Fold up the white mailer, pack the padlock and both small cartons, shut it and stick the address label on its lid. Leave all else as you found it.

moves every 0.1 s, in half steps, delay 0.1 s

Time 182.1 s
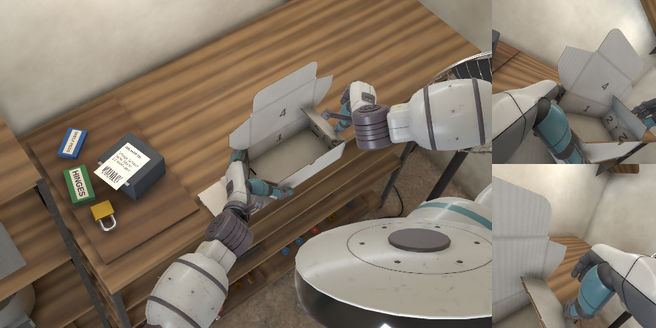C557 R579800478484595528533478592055t521519653i530594654m506594655e681707418 L533817445573540555559503419119t523519648i530363647m506367653e456801292

Rt500501500 Lt499500499i500502500m500498499
Rt500501500 Lt498501498
Rt500502501 Li500501499
hold
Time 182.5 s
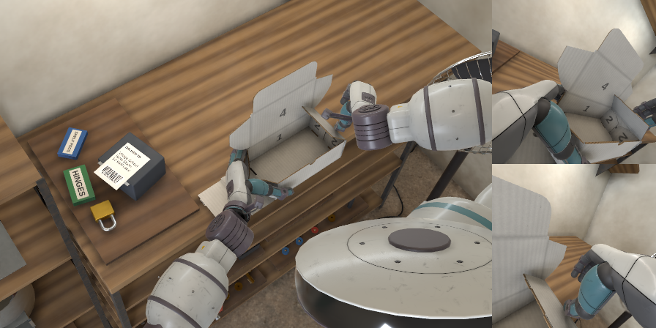C557 R579800478484595528533478592053t521521653i530594654m506594655e681707418 L533817445573540555559503420119t522520646i530365646m506365652e456801293

Li500499499
Rt501499500 Lt499500500
Li501499500
Lt499500500i501499500
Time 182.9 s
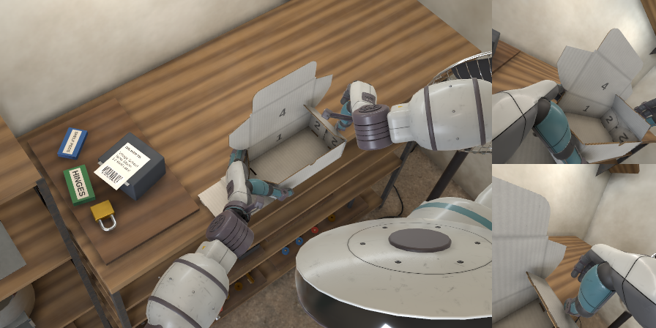C557 R579800478484595528533478592051t520523654i530594654m506594655e681707418 L533817445573540555559503420119t521520646i529364645m506365652e456801292

R498508500t502498500 Li501499500
R496510500
R494514497500502500500
R493518495500504500500t502497500
R489522495500506500500 Lt499500501
